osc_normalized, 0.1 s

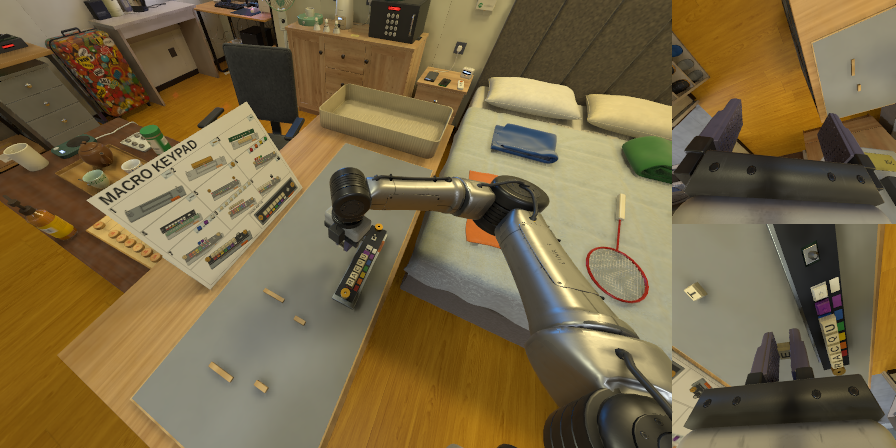R 468 -205 87, 0 0 -100, -94 -33 0, 16. L 351 407 337, 0 0 -100, 0 -100 0, 94. Base. Head -30 54. Camera 223 -36 571, 51 -29 -81, -50 -87 0

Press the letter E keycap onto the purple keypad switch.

[-0.055, -0.087, 0.000, 0.008, 0.001, 0.077, 1.00, 0.000, 0.000, 0.000, 0.000, 0.000, 0.000, -1.00, 0.000, 0.000, 0.000, 0.000, 0.000]
